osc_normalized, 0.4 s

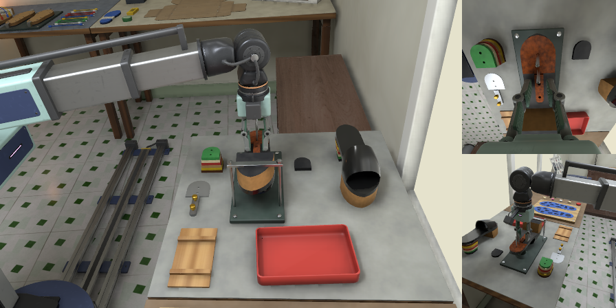R 760 133 863, 0 0 -100, 100 0 0, 28. Camera 801 -654 1386, -11 81 -57, 99 7 -8

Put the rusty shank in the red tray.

[0.002, 0.002, -0.004, 0.000, 0.000, 0.000, 0.42]
